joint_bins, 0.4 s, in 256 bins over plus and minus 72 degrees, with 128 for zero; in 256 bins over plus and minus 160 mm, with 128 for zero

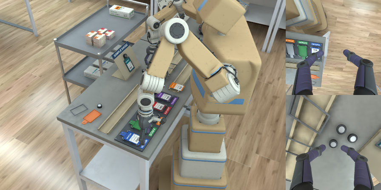R joints 85 63 -116 93 -60 -4 113, 335 -462 43, 0 0 -100, 99 11 0, 41, tips 0 -29 146, 0 28 147. L joints 138 -17 146 126 36 19 73, 324 332 226, 0 0 -100, 22 98 0, 53, tips 0 35 146, 0 -35 147. Torso joints 624. Base. Camera 261 1165 1204, 7 -75 -66, -100 -8 0

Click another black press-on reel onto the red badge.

123 126 128 123 133 128 126 84 128 128 128 128 128 128 128 128 128 128 128 128 128 108 128 128 128 128 128 128 128 128 128 128
